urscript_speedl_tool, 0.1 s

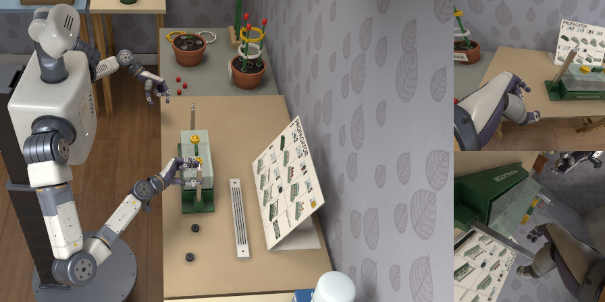R -19 1321 1199, 99 10 14, -14 1 99, 68, tips 15 5 124, 23 88 125, 7 88 125, -10 39 64, -22 39 58. L -190 1374 1639, 23 71 -67, -95 0 -32, 33, tips 15 -14 124, 15 -80 125, 6 -44 75, -10 -40 66, -21 -39 60. Camera 2295, 5 71 70, 100 -7 0

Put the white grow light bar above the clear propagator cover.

speedl(in_tool([0.002, 0.000, -0.018, 0.00, 0.00, 0.00]), a=5) # right
rq_move(74) # right
set_thumb([0.000, 0.000, 0.000]) # right
set_index([0.000, 0.000, 0.000]) # right
set_middle([0.000, 0.000, 0.000]) # right
set_ring([0.000, 0.000, 0.000]) # right
set_little([0.008, -0.002, 0.011]) # right
speedl(in_tool([0.000, 0.000, 0.000, 0.00, 0.00, 0.00]), a=5) # left
rq_move(169) # left
set_thumb([0.000, 0.000, 0.000]) # left
set_index([0.000, 0.000, 0.000]) # left
set_middle([0.000, 0.000, 0.000]) # left
set_ring([0.000, 0.000, 0.000]) # left
set_little([0.000, 0.000, 0.000]) # left
